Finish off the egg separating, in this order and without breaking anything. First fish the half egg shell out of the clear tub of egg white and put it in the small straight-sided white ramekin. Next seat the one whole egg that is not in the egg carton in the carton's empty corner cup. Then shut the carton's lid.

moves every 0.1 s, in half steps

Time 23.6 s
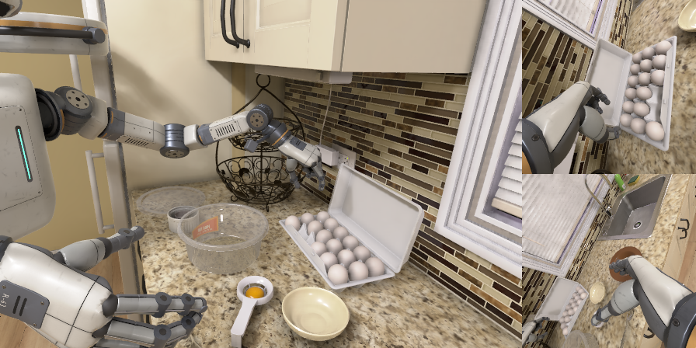C520 R475554322557528577569534436096t515488623i521606624m504606625r487607622l472604602e387584309 L535578449526594520412515545034t515487624i515420626m506456574r490460566l478461559e441557470

L518474496478456484500
L518476498478458484500
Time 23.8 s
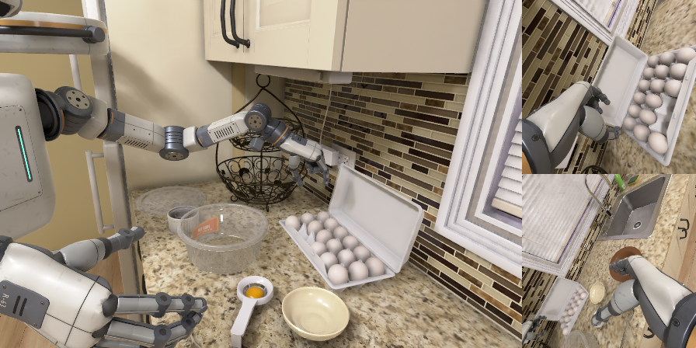C520 R475554322557528577569534436096t515488623i521606624m504606625r487607622l472604602e387584309 L537576448529594517407524528034t515487624i515420626m506456574r490460566l478461559e441559469

L518474498478456484500
L516474497478456484500
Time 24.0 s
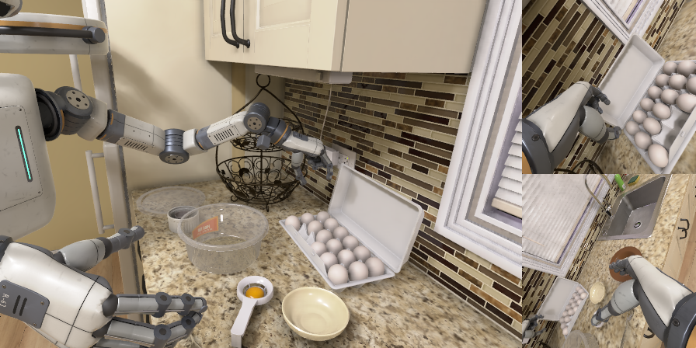C520 R475554322557528577569534436096t515488623i521606624m504606625r487607622l472604602e387584309 L539573448532594514405531510034t515487624i515420626m506456574r490460566l478461559e442560467

L516474497478456484500
L518476498478458484500
